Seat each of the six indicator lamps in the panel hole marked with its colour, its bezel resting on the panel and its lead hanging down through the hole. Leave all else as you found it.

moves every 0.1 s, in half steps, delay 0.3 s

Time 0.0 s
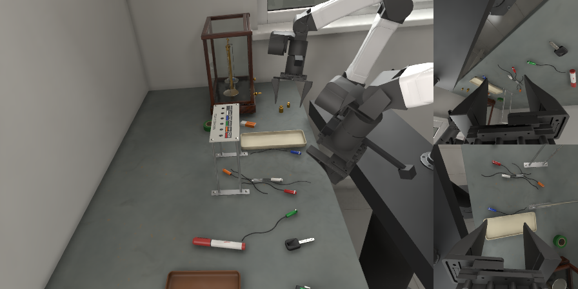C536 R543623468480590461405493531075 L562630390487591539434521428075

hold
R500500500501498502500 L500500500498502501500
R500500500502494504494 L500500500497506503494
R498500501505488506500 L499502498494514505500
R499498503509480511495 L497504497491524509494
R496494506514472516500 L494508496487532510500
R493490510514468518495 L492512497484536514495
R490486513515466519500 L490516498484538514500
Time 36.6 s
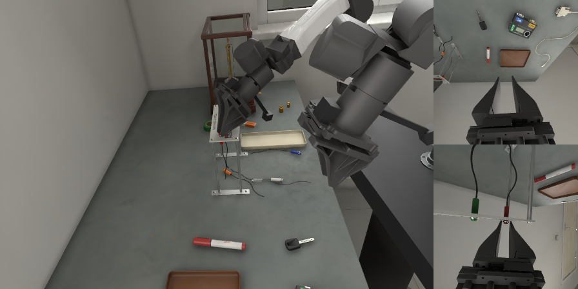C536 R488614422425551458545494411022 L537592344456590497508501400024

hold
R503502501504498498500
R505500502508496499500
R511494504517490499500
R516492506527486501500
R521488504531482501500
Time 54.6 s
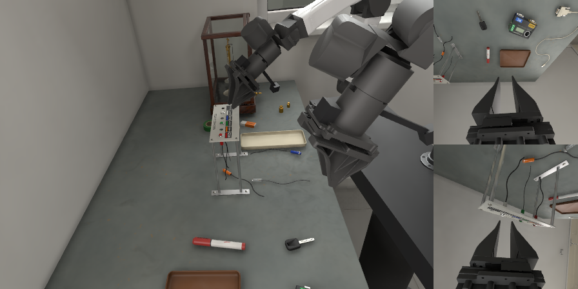C536 R498611452426560471543511411022 L537592344456590497508501400024

R549524498531470491500
R548528498531470491500
R546532499530468489500
R545536502530468489500
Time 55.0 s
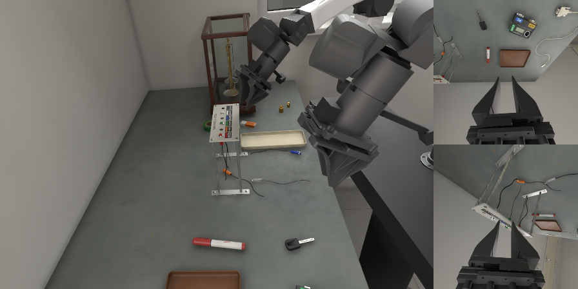C536 R508613451436571472560524424025 L537592344456590497508501400024

R543538503528468490500
R543540503528468490500
R544540500528466490500
R544538500528466490500
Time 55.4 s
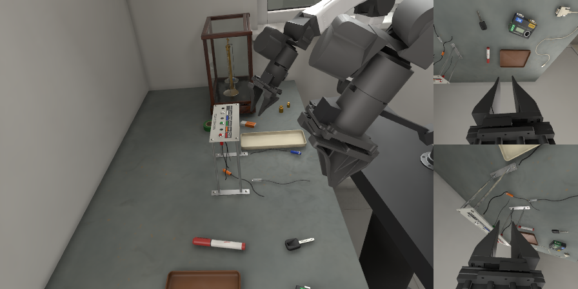C536 R516619451447581474576533444025 L537592344456590497508501400024

R542538501526466489500
R540538502526466489500
R538538503526464489500
R537538505526464489500
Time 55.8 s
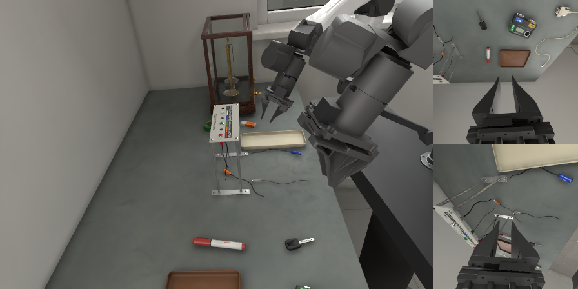C536 R525627451457588479588535468025 L537592344456590498508501400024

R538538507524464489500
R538538507524464489500
R536538506523464488500
R535536504523464488500
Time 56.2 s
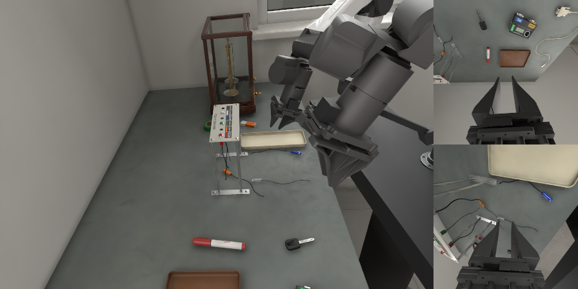C536 R532634452468594485595531495025 L537592344456590498508501400024

R533534505523464488500
R534534507520462487500
R532534508520462487500
R533532509520462487500
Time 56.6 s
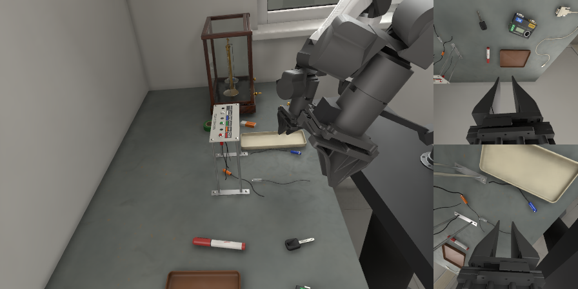C536 R538641452478597493595523521025 L537592344456590498508501400024

R533532509520462487500
R531530510519464485500
R528530509519462485500
R526528510517462484500
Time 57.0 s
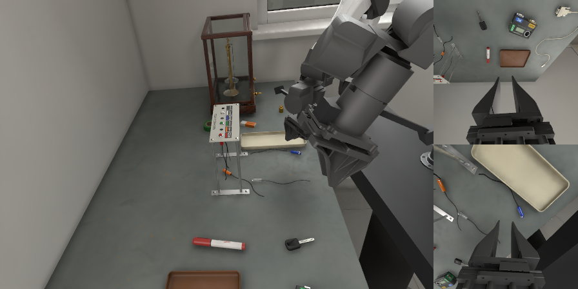C536 R544647454487599502588510546025 L537592344456590497508501400024

R525526511517462484500
R522526510517464484500
R517526510516466486500
R515524509514472487500
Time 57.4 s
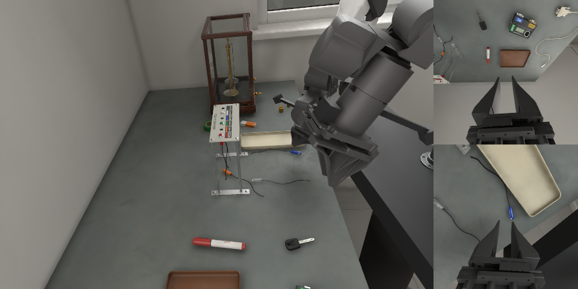C536 R550652455496599511574496567025 L537592344456590497508501400024

R511520506510476489500
R506514504507482492500
R503508503505488496500
R501506502
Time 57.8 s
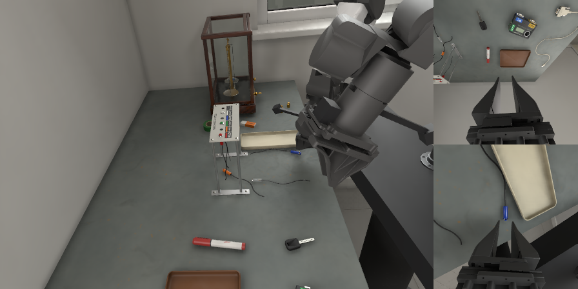C536 R553657457502598521558482579025 L537592344456590498508501400024

hold
hold
hold
R500508500
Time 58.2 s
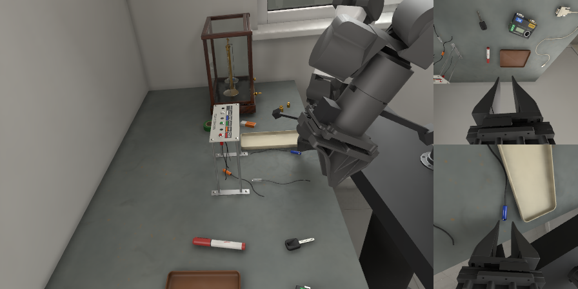C536 R554659458503597523552479583025 L537592344456590498508501400024

R501518502500498500496
R501524502
R500526500
R500524500
R500520500
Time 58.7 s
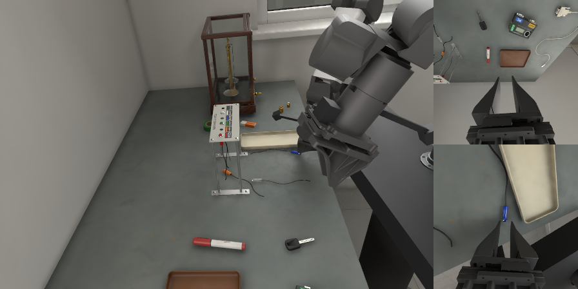C536 R554661458503597523552478583021 L537592344456590498508501400024

hold
hold
R500504500500498500495
hold
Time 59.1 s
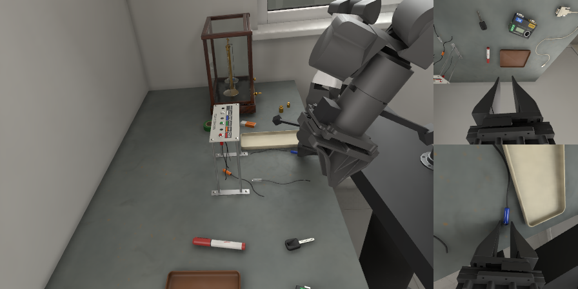C536 R554665458503597523552479583021 L537592344456590498508501400024

R503504501502500499495
hold
R503502501499500498497
R503502501499500498500
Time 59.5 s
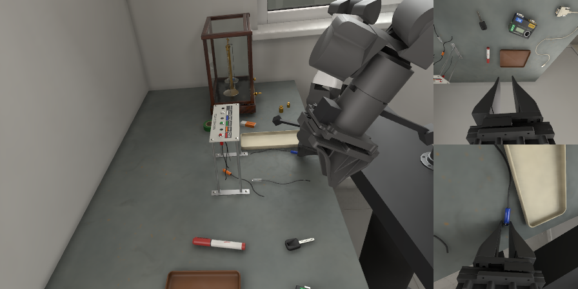C536 R554665458503597523551479583012 L537592344456590497508501400024

R503502501499500498497
R503502501499500498497
R503502501499500498497
R503502501500500500497
R503502501500500500497
R503502501501500497497
R503502501501502497497
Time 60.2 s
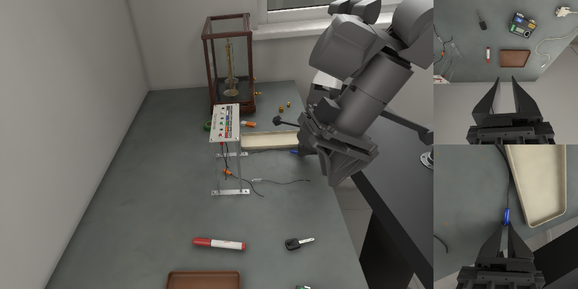C536 R554665458503597523551479583012 L537592344456590498508501400024

R503502501499502498505
hold
R503502501500500500500
hold
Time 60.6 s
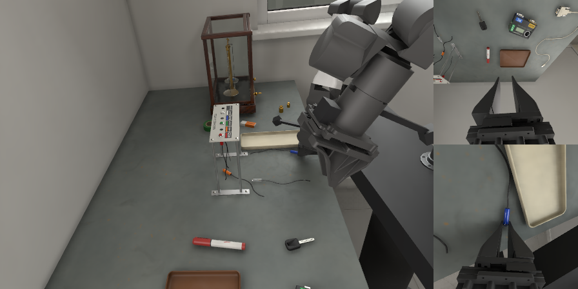C536 R554665458503597524551478583012 L537592344456590498508501400024

hold
R503490501499502498500
R500476500496506502500
R493454494492516506500
R485436491487524510500
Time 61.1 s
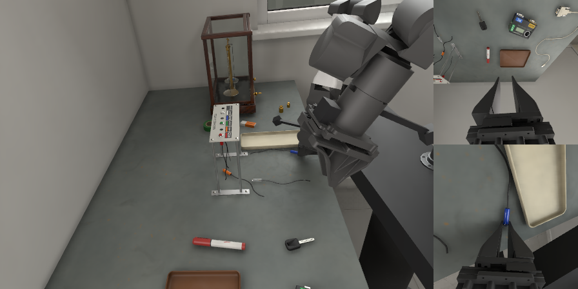C536 R554665458502597524551479583012 L537592344456590498508501400024

R480420489483532512500
R475416489483534512500
R470412487481536511500
R467412486481536511500
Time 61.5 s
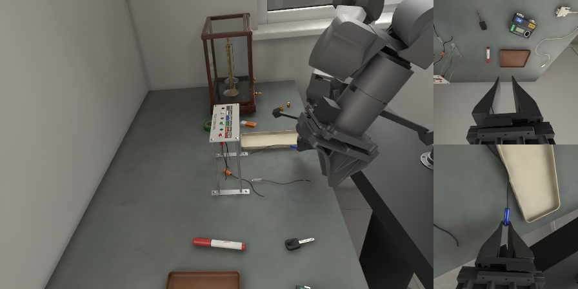C536 R552657457501598519559484579012 L537592344456590498508501400024

R465408485481536511500
R461406487479538512500
R457404487478538510500
R458406488478536510500
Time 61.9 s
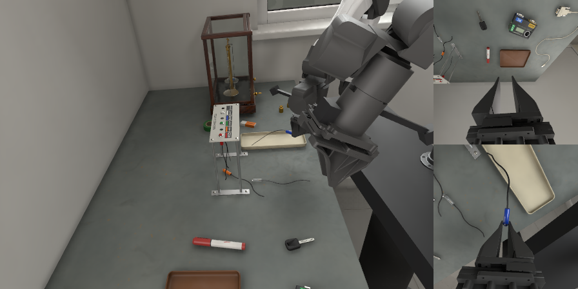C536 R547641454496600507576499565012 L537592344456590498508501400024

R457406487478536510500
R458410488478536510500
R457414487477536508500
R457418487476536506500
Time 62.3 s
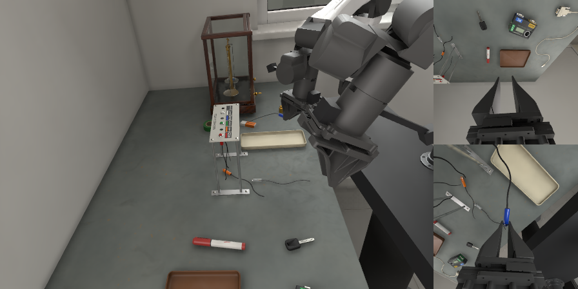C536 R539623451489599494589512544012 L537592344456590498508501400024

R455420487476536506500
R455422487476534506500
R455424487475534507500
R456428489475534507500
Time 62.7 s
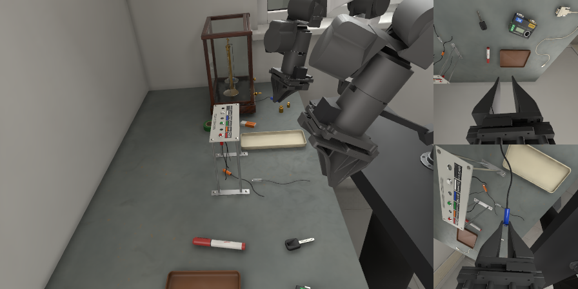C536 R530607449481597483595522519012 L537592344456590498508501400024

R458430490474534505500
R459434492474532505500
R460436494472532506500
R460440494472532506500
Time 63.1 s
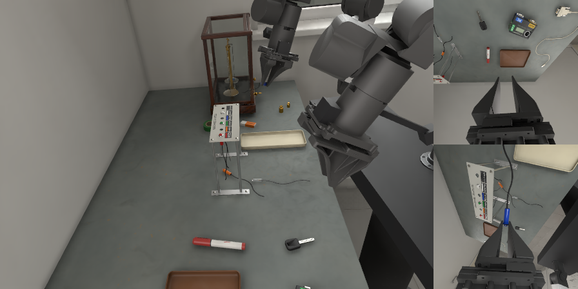C536 R522592446471592473596528493012 L537592344456590498508501400024

R461444496469532505500
R463450497469532505500
R466454498469530505500
R466458498469530505500
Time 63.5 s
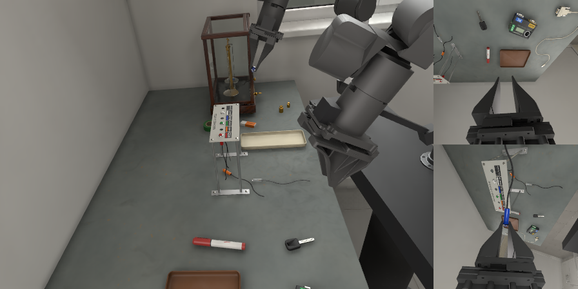C536 R514580445461585464591529469012 L537592344456590498508501400024

R466462498467528504500
R467466500467528504500
R470470501467528504500
R472472502465526505500
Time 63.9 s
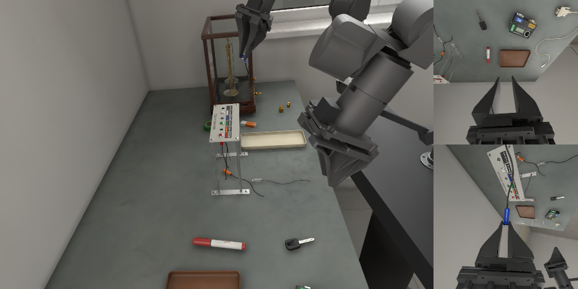C536 R507571444450576457581523446012 L537592344456590498508501400024

R475476503463526506500
R475482503463524506500
R477488504463524506500
R478492505463522506500
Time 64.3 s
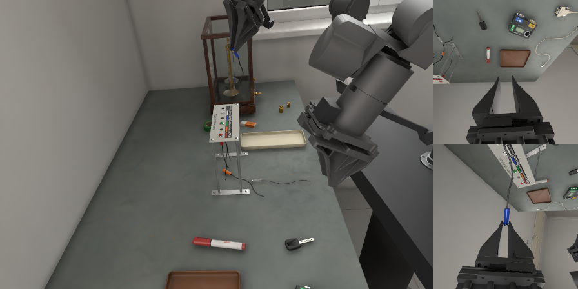C536 R501566444440564452569511429012 L537592344456590498508501400024

R481496506463520506500
R481500506462518504500
R481504506462516504500
R481506506463516506500
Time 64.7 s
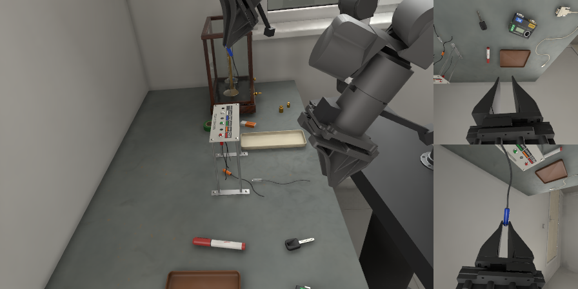C536 R497563445430550448557494418012 L537592344456590498508501400024

R485508505468512506500
R489508505474510505500
R489506505477508504500
R489506505479506503500
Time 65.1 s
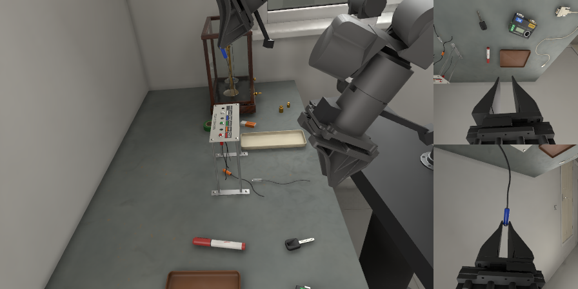C536 R493564447423535447548475416012 L537592344456590498508501400024

R488508503479506503500
R490508502479504503500
R490506502478504505500
R487506501478504505500
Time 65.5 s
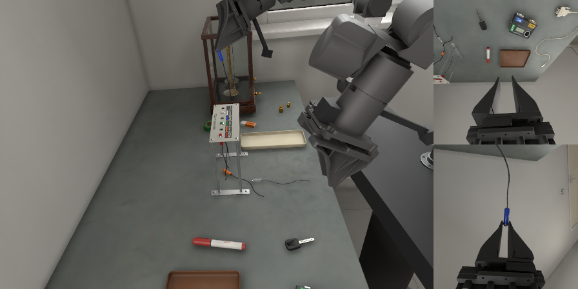C536 R491566448419525447543463418012 L537592344456590498508501400024

R487506501480504505500
R487504501480504505500
R489504500484502503500
R493502499490500502500
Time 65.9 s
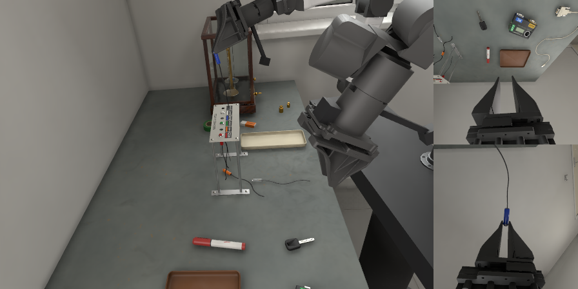C536 R489567448417515446542453422012 L537592344456590498508501400024

R496502500494500501500
R498500501
hold
hold
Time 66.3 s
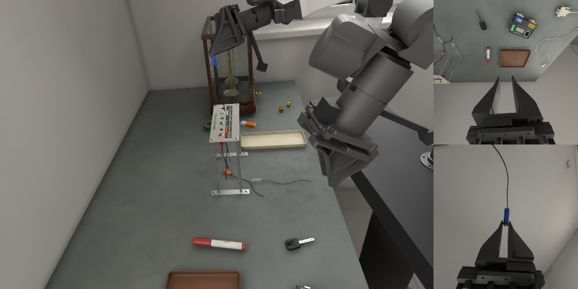C536 R487568448416508447541446426012 L537592344456590498508501400024

hold
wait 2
R497508499
R496516500
R494522501500500500500
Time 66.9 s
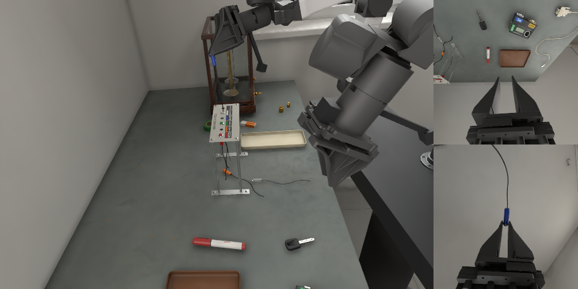C536 R486568448416508447541446427012 L537592344456590498508501400024

R496524500
R496524502
R498524505
R500524504503500501500
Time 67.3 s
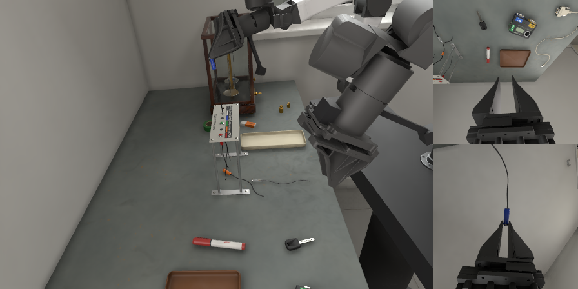C536 R486571448416508447541446427012 L537592344456590498508501400024

R503522501505500502500
R502516499505500502500
hold
hold
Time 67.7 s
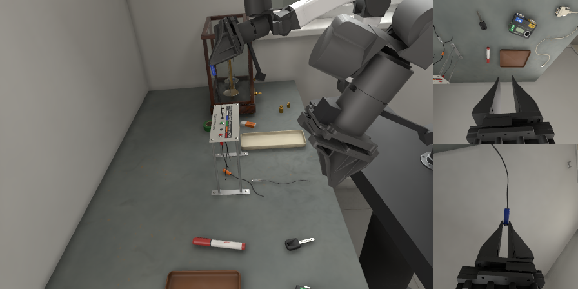C536 R486576449416508447541446426012 L537592344456590498508501400024

hold
R500506500505502502500
R502516499511502504500
R503532497520504504500
R504548494527504507500
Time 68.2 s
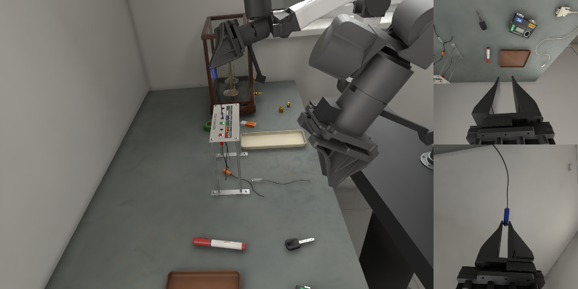C536 R486578449416509447541448425012 L537592344456590498508501400024

R505560496533506509500
R507570497535506509500
R508574490535506509500
R510576483535506509500
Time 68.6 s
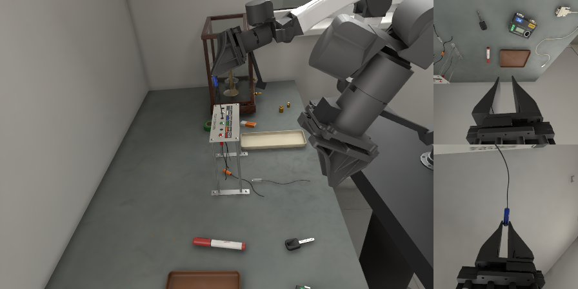C536 R486585448414513451541460418012 L537592344456590498508501400024

R509568481530506508500
R506556484526504508500
R504540489518504505500
R502526495512502503500
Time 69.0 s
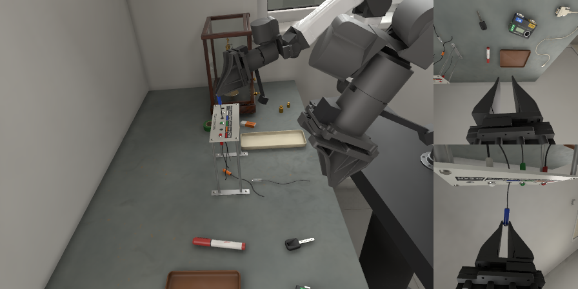C536 R488599446411519458539481410012 L537592344456590498508501400024

hold
hold
hold
R498504501500502504500
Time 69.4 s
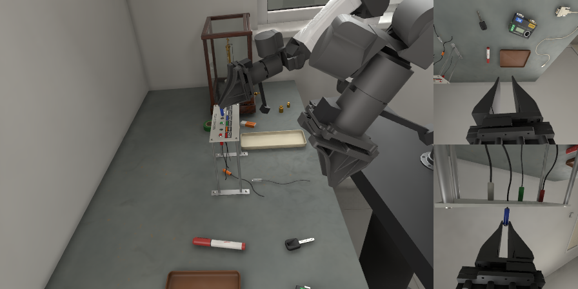C536 R489606444410521461538492408012 L537592344456590498508501400024

R499506503497502508500
R499504503495500509500
R501502502497500508500
R500504500498500505500
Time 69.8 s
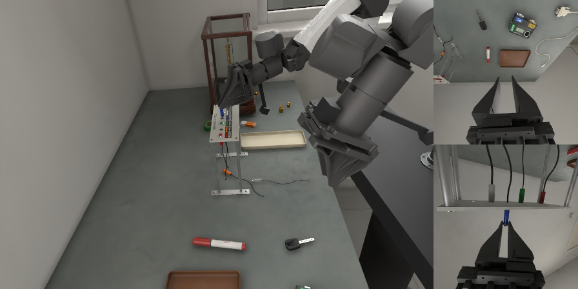C536 R489607444410520462538493408012 L537592344456590498508501400024

R501508502
R498510501
R500512500
R503512501
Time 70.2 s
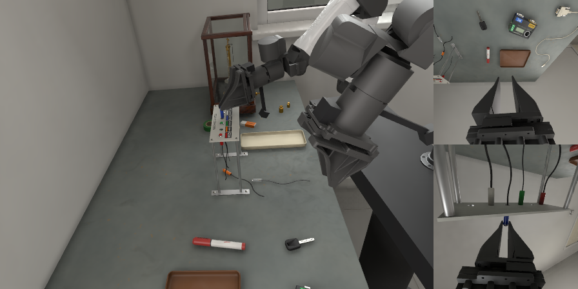C536 R489608444409515461538493408012 L537592344456590498508501400024

R507514501
R504518500
R500522500
R499522498
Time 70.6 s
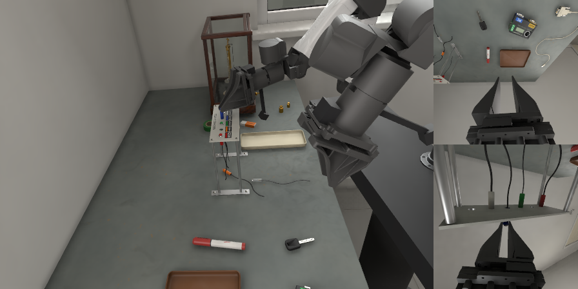C536 R489609444409513461538493408012 L537592344456590498508501400024

hold
hold
hold
R500510500
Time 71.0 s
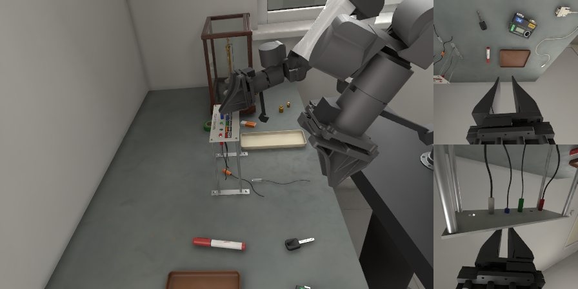C536 R489611444409514461538493408012 L537592344456590498508501400024

R500518500503500501500
R500518500
R500516500
hold
hold
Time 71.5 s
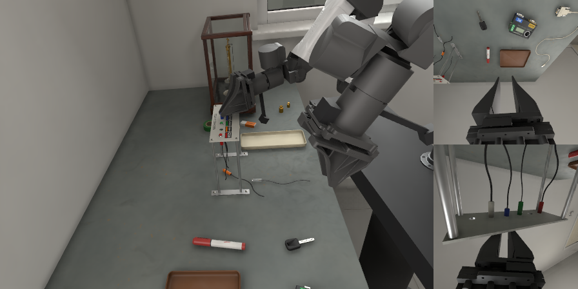C536 R489613444409515461538493408012 L537592344456590498508501400024

hold
R500504500502502499510
hold
R499504503
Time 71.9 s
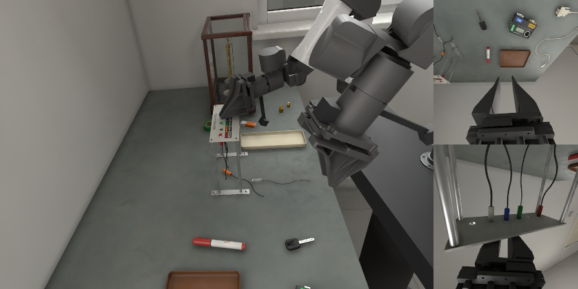C536 R489615444409514461538494408012 L537592344456590498508501400024

R499504503502500499500
hold
hold
hold
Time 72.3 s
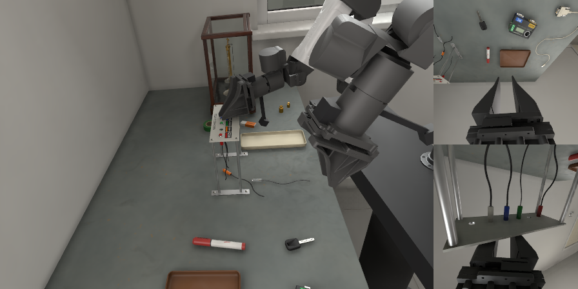C536 R489615444409514462538494408022 L537592344456590498508501400024

R501502502
R508498503500500496500
R518492505500502489500
R540484511497504479500
R562482516496506471500
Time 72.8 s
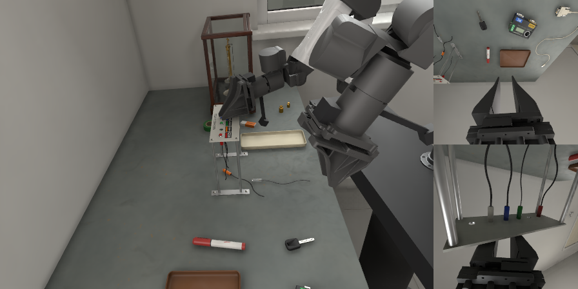C536 R489614444409514462538494408022 L537592344456590498508501400024

R585494514495508465500
R597514507495508460503
R599542495496510458500
R592564485499512459500
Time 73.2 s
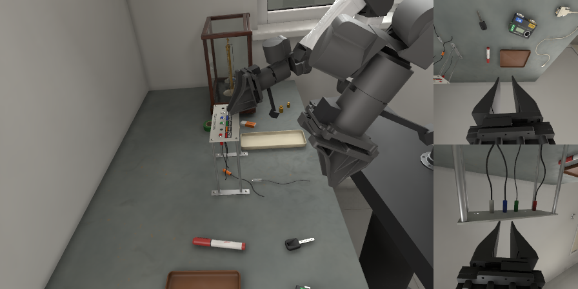C536 R497612446411526464534487407022 L537592344456590498508501400024

R582582478504514459500
R570592471505516458500
R555598462506518460500
R538600457509518461500
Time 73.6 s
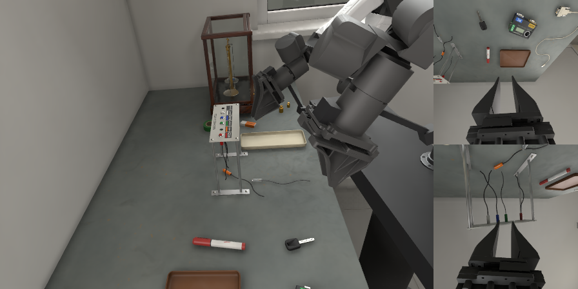C536 R515620444418549469523478405025 L537592344456590498508501400024

R513596450512518464500
R491588447515518465500
R473578451518518468500
R465568461517518470500
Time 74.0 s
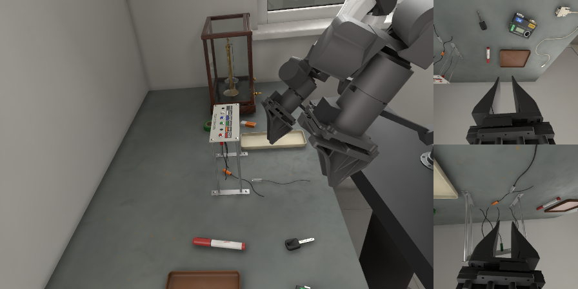C536 R524638437431569480507479403025 L537592344456590498508501400024

R464558474517516475500
R473548488516512482500
R485536496512508488500
R492526501507506492500
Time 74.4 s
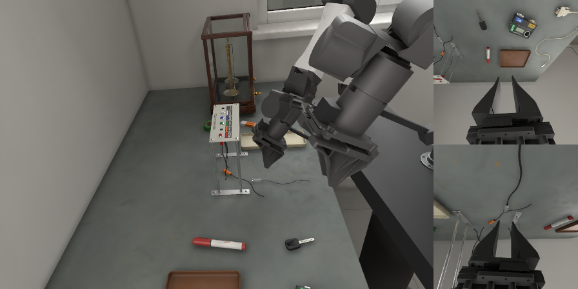C536 R519652428445583495492489401025 L537592344456590498508501400024

hold
R498506501
R500502500
R500502500
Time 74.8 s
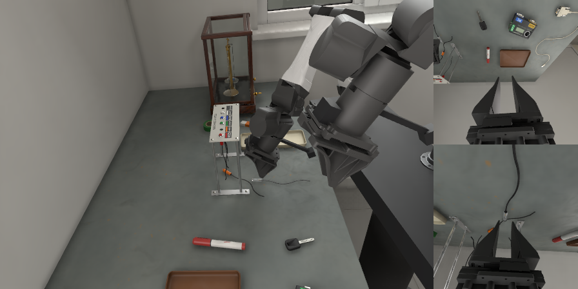C536 R516658427451587504487497401025 L537592344456590498508501400024

hold
R498508501
R496518502502502499497
R497524503
R497526503
R496522502500500500500
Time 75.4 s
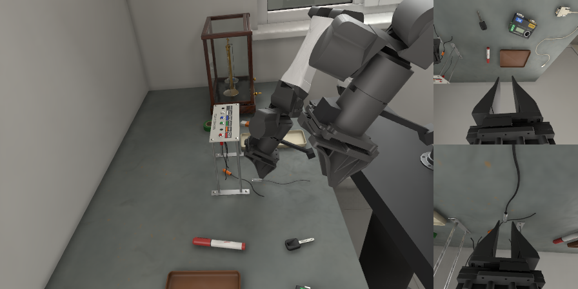C536 R516659427452588504487497401025 L537592344456590498508501400024

R498518501
hold
hold
hold
